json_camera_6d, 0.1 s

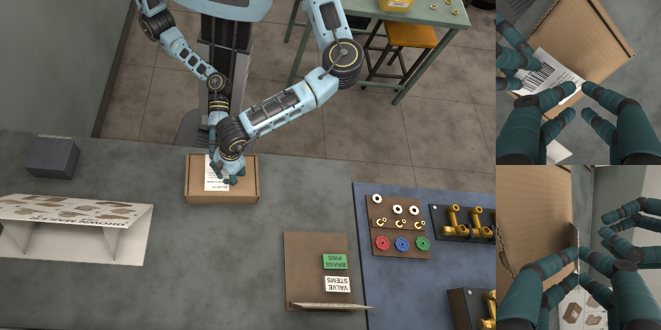R -94 -30 1048, -2 100 -5, 12 -5 -99, 0, tips 19 -6 130, 19 6 131, -19 6 130, -19 -6 130. L -60 27 998, -11 45 89, 75 63 -23, 5, tips 19 11 131, 19 -11 131, -19 -11 131, -19 11 131. Base. Camera 1062, 12 -45 -89
{"right": {"position": [-0.094, -0.030, 1.048], "rotation": [0.993, 0.030, 0.115, 0.116, -0.049, -0.992], "gripper": 0.000, "thumb": [0.019, -0.006, 0.130], "index": [0.019, 0.006, 0.131], "middle": [-0.019, 0.006, 0.130], "ring": [-0.019, -0.006, 0.130]}, "left": {"position": [-0.060, 0.027, 0.998], "rotation": [0.658, -0.635, 0.404, 0.745, 0.626, -0.229], "gripper": 0.005, "thumb": [0.019, 0.011, 0.131], "index": [0.019, -0.011, 0.131], "middle": [-0.019, -0.011, 0.131], "ring": [-0.019, 0.011, 0.131]}, "base": [0.000, 0.000, 0.000]}

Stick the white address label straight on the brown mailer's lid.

{"right": {"position": [-0.095, -0.027, 1.065], "rotation": [0.993, 0.029, 0.114, 0.116, -0.047, -0.992], "gripper": 0.000, "thumb": [0.019, 0.002, 0.126], "index": [0.019, -0.011, 0.122], "middle": [-0.019, -0.008, 0.123], "ring": [-0.019, 0.006, 0.124]}, "left": {"position": [-0.086, 0.037, 1.015], "rotation": [0.657, -0.633, 0.409, 0.745, 0.626, -0.229], "gripper": 0.006, "thumb": [0.019, 0.012, 0.131], "index": [0.019, -0.011, 0.131], "middle": [-0.019, -0.011, 0.131], "ring": [-0.019, 0.012, 0.131]}, "base": [0.000, 0.000, 0.000]}
